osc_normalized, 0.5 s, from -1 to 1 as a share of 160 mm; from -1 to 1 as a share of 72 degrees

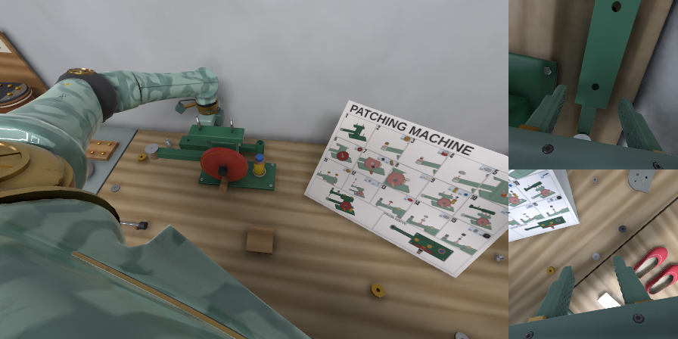R 428 -336 323, 20 1 -98, 0 -100 -1, 49. L 489 494 55, 0 0 -100, 88 48 0, 64. Base. Head 36 52. Camera 115 44 601, 50 36 -79, 59 -81 0

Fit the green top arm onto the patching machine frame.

[0.000, 0.000, 0.000, 0.000, 0.000, 0.000, 0.12, 0.012, -0.010, -0.119, 0.005, 0.000, 0.000, -0.16, 0.000, 0.000, 0.000, 0.000, 0.000]
